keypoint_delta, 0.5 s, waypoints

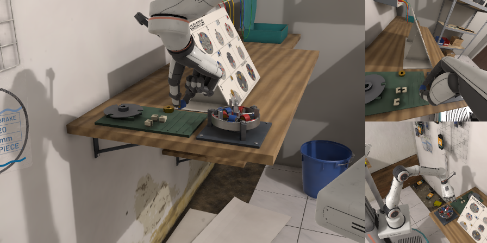R -4 378 1113, -23 94 24, 75 2 66, 3, tips 21 47 176, 23 81 178, 9 62 97, -14 57 86, -30 57 77. Base. Camera 473, 0 37 93, 100 1 0

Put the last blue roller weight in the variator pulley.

R541477497538505517540508484t501512497i502488496m500501493r499502495l500502496 B500500500
